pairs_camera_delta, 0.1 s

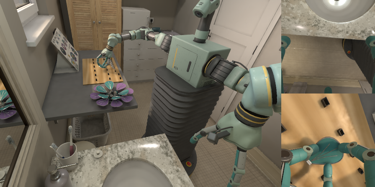R -334 -251 1308, -47 78 40, -68 -62 39, 43, tips 0 -28 145, 27 15 146, -26 14 146. L 229 177 425, -9 81 58, -79 -41 45, 142, tips 0 82 147, 71 -41 147, -71 -41 147. Base. Camera 645, 9 -81 -58

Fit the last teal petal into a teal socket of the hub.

R: position x=+0 y=+1 z=+0 rotation rx=-0.1 ry=+0.0 rz=-0.1 grip=-15 thumb thumb_x=+0 thumb_y=+7 thumb_z=-2 index index_x=-15 index_y=-8 index_z=-5 middle middle_x=+14 middle_y=-7 middle_z=-4 | L: position x=+0 y=+0 z=+0 rotation rx=+0.0 ry=+0.0 rz=+0.0 | base forward=+0 left=+0 turn_left=+0.0
